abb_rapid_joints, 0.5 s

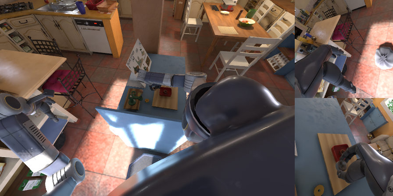R joints 49 61 -99 66 33 -88 120, 510 -412 994, -1 0 -100, -2 -100 0, 27, tips 15 25 124, 24 67 126, 6 67 125, -10 41 57, -22 41 52. L joints 0 37 -1 101 0 -101 1, 547 189 1209, 0 0 -100, -100 0 0, 96, tips 15 12 123, 21 -106 124, 4 -106 125, -13 -107 122, -28 -104 102. Torso joints 814. Base. Head -36 56. Camera 94 -43 1663, 46 -33 -83, -58 -81 0
T_ROB_R: MoveAbsJ [49.4,61.4,-99.5,65.9,32.9,-88.5,120.2], vmax, fine, tool0;
T_ROB_R: g_MoveTo 26.8;
T_ROB_R: Set_thumb [15.2,25.3,124.0];
T_ROB_R: Set_index [23.9,66.9,125.6];
T_ROB_R: Set_middle [6.5,67.4,125.1];
T_ROB_R: Set_ring [-9.6,41.4,57.2];
T_ROB_R: Set_little [-21.5,40.7,52.0];
T_ROB_L: MoveAbsJ [0.0,36.6,-1.0,101.3,0.0,-101.0,1.0], vmax, fine, tool0;
T_ROB_L: g_MoveTo 96.0;
T_ROB_L: Set_thumb [15.0,12.0,123.1];
T_ROB_L: Set_index [21.1,-105.7,124.2];
T_ROB_L: Set_middle [4.0,-106.2,125.3];
T_ROB_L: Set_ring [-12.6,-106.9,121.5];
T_ROB_L: Set_little [-28.2,-104.4,102.2];
Set_torso [813.6];
Set_base [0.0,0.0,0.0];
Set_head [-35.5,55.6];

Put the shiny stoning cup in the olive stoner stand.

T_ROB_R: MoveAbsJ [29.9,62.2,-97.5,52.0,33.7,-77.5,110.1], vmax, fine, tool0;
T_ROB_R: g_MoveTo 12.0;
T_ROB_R: Set_thumb [16.3,36.1,121.6];
T_ROB_R: Set_index [22.9,61.2,124.4];
T_ROB_R: Set_middle [6.4,61.9,123.2];
T_ROB_R: Set_ring [-10.1,41.8,56.4];
T_ROB_R: Set_little [-21.0,40.2,52.3];
T_ROB_L: MoveAbsJ [0.0,36.6,-1.0,101.5,0.0,-101.1,1.0], vmax, fine, tool0;
Set_head [-35.4,55.6];
